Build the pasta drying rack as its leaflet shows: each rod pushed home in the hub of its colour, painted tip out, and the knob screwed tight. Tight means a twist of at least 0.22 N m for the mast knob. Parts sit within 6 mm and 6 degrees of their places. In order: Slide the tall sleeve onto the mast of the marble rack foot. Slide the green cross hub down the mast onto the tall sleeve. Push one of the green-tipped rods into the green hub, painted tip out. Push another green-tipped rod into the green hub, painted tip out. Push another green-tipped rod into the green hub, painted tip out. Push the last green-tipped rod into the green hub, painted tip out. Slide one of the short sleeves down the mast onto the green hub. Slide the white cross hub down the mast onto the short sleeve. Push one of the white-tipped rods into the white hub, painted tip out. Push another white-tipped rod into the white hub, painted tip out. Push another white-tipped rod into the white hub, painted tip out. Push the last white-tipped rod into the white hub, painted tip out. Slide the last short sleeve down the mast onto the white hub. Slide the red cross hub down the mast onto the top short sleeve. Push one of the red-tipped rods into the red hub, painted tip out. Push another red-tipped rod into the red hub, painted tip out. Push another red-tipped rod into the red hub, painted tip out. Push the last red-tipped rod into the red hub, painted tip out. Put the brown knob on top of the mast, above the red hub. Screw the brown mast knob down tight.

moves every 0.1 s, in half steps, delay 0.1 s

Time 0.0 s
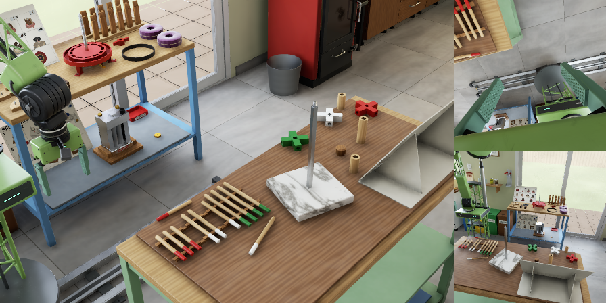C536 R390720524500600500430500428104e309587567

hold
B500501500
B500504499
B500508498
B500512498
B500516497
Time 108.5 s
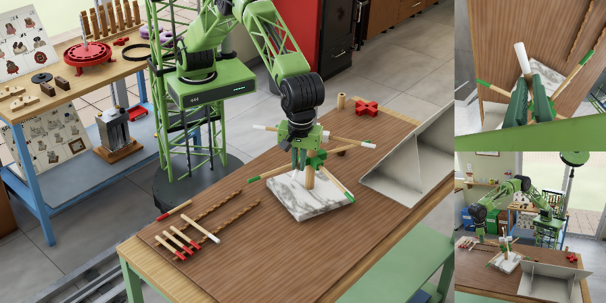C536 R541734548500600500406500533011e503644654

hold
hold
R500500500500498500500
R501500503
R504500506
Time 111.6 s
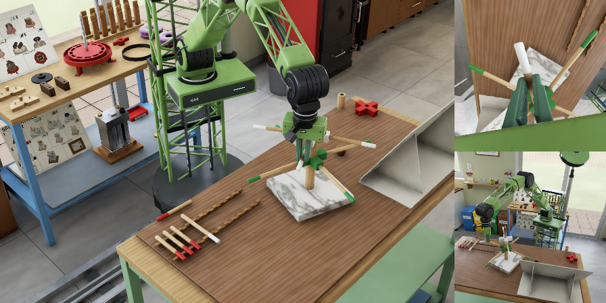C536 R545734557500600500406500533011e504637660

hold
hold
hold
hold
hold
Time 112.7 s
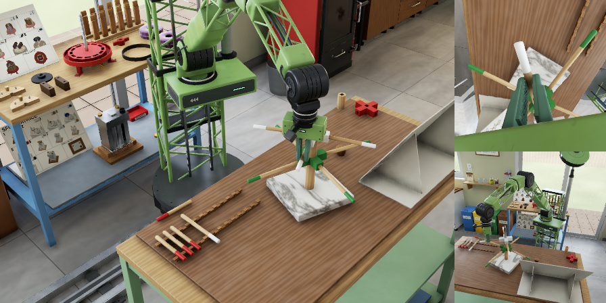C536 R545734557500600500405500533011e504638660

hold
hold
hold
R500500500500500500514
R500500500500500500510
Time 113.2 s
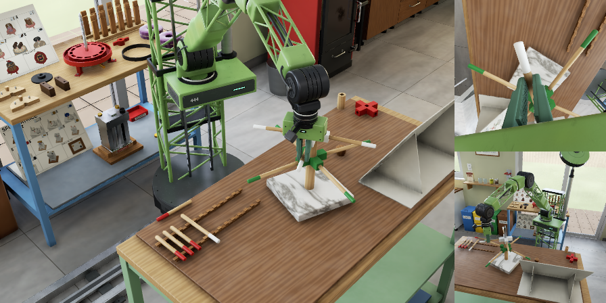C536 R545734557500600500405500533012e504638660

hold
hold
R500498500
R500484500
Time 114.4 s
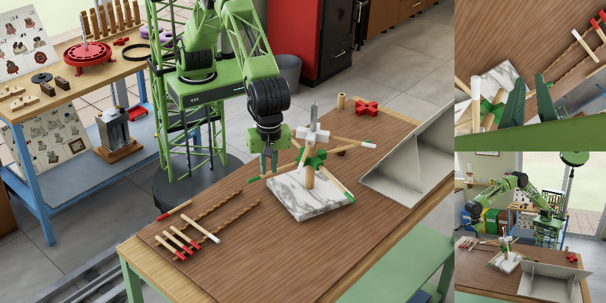C536 R517738546500600501403500476018e491640653

R406590486497446501500
R412592492498452499500
R415592497500456500500
R426584501499464502500
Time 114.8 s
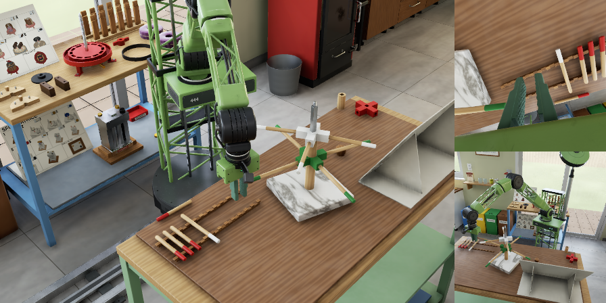C536 R495760544500600500422500437018e478645646

R439572501499472502500
R456546500500484500500
R473528499500492500500
R487512500
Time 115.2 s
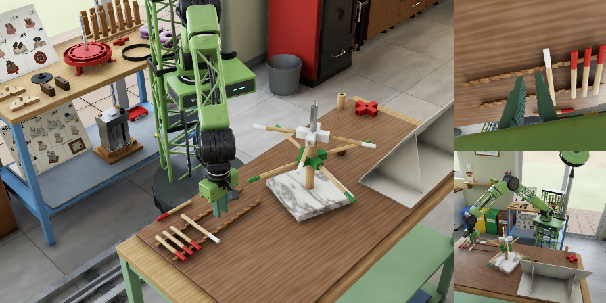C536 R485772544500600500432500427018e473649642

R496504501
hold
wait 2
B500500493
B500500483
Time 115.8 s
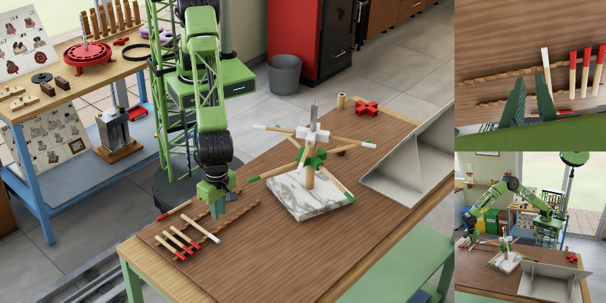C536 R484772544500600500432500427018e473649642

B500500480
B500500487
hold
hold
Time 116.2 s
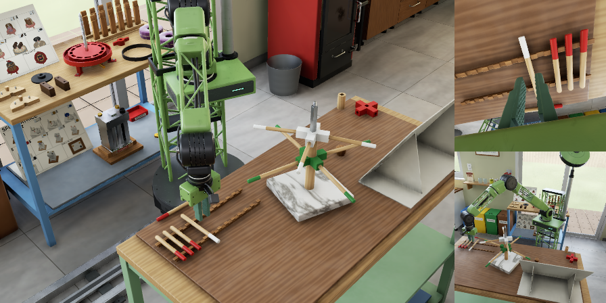C536 R472772543500600500429500430018e466649641

hold
hold
R500510500
R502520501
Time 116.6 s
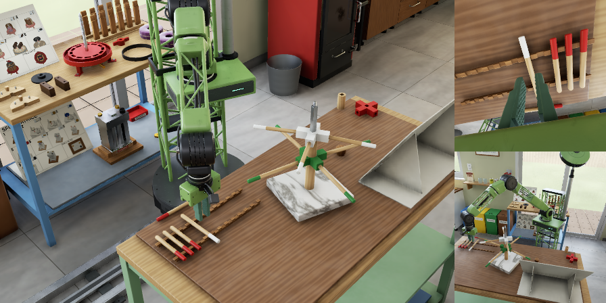C536 R473773543500600500429500430018e466649641

R502526501
R502520501
R500512500
hold
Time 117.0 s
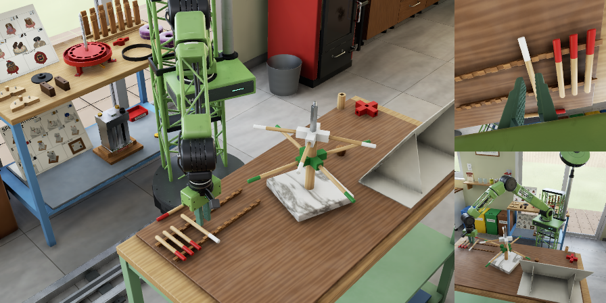C536 R473777543500600500429500430018e466652640

hold
hold
R500514500
R500530500
R501542498
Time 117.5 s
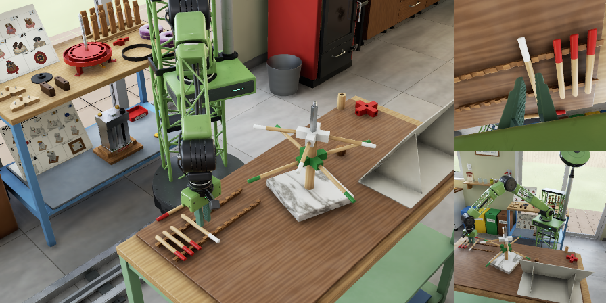C536 R473778543500600500429500430018e466652639

R501542498
R500534500
R500524500
R500512500
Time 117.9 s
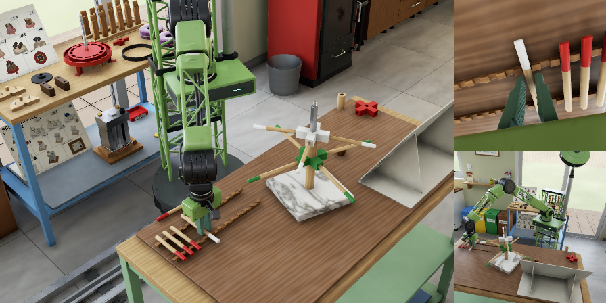C536 R473787542500600500429500430018e467656636

hold
hold
R500498500501500498482
hold
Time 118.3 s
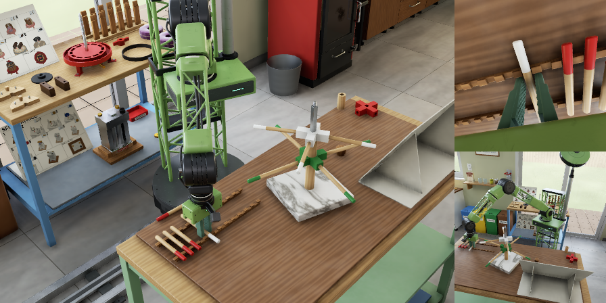C536 R473788542500600500429500430018e466657636

R499500502500500500500
hold
hold
hold
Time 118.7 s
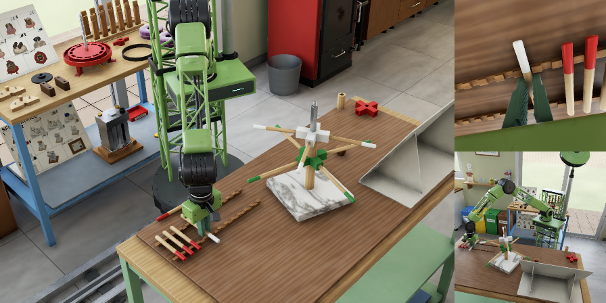C536 R473788543500600500429500430011e466657636

R500486500
R502466501
R508434503500496500500
R516412503500492500500
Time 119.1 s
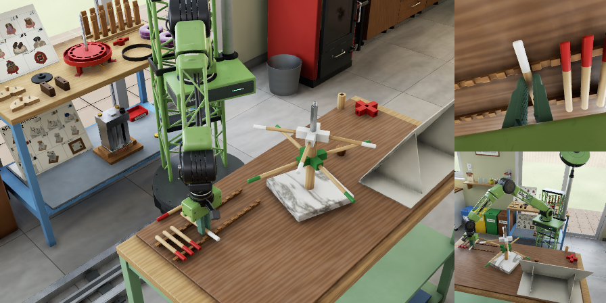C536 R473785543500600500429500430011e466655637

R528396516500488500500
R542394526500482500500
R554396539500476500500
R563406546502470501500
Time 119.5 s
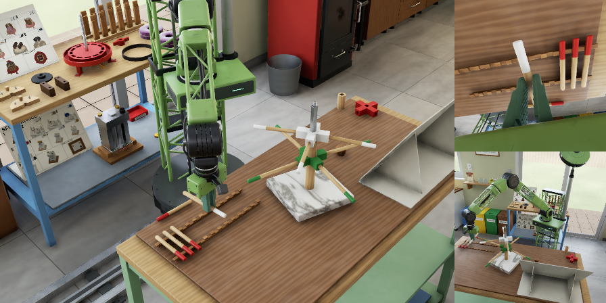C536 R481761547500600499437500422011e471640649

R568414554502466501500
R573420560502464501500
R575426565500462500500
R579434568501460498500
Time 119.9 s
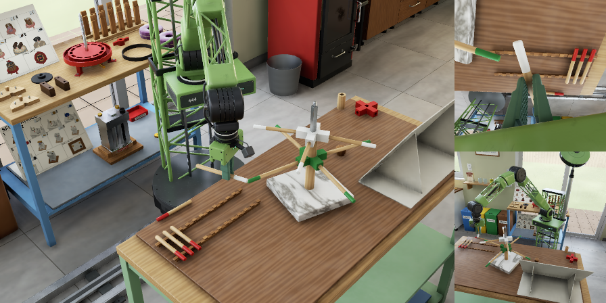C536 R496743559500600500460500409011e479627663

R581442573503458499500
R582450576502454501500
R584456578500452500500
R585462581500450500500
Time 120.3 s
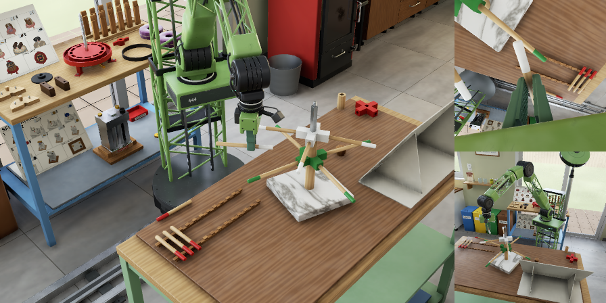C536 R514731575500600500492500400011e486616677

R584470583502446501500
R586476585503444499500
R585484587501444498500
R587492588500442500500
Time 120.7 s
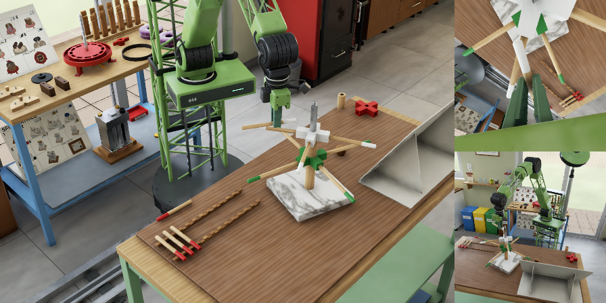C536 R532724593500600500532500405011e494609691

R589500587502438501500
R587510586502436501500
R587520581501436498500
R585526574501438498500
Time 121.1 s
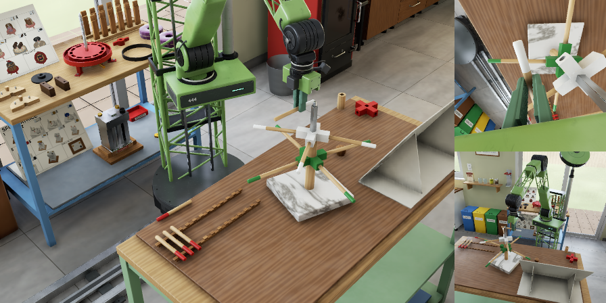C536 R552725612499600500572500431011e503606701

R573534558501444498500
R560536541502454501500
R538530519500470500500
R518524504500484500500
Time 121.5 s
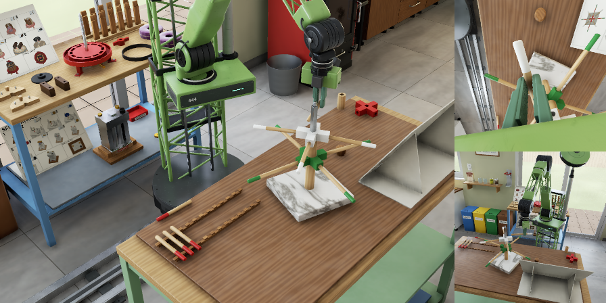C536 R567732623499600500593501463011e511608703

R503512499
hold
hold
hold
